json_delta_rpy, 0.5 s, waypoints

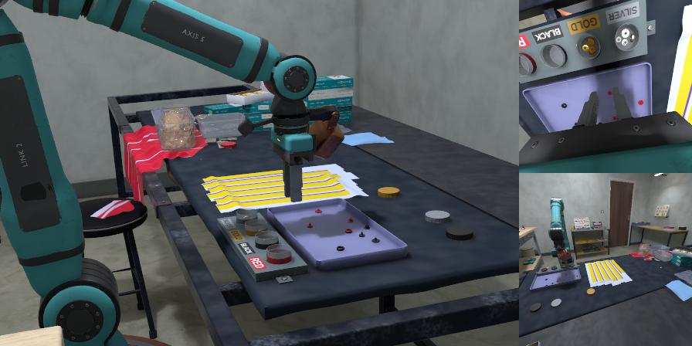R 475 -47 81, 0 0 -100, 8 100 0, 26. Camera -7 -1170 464, 33 90 -27, 93 -36 -5

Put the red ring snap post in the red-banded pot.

{"arm": {"position": {"x": 34.1, "y": 0.6, "z": -39.4}, "rotation": {"roll": 0.0, "pitch": -0.2, "yaw": 0.0}}}
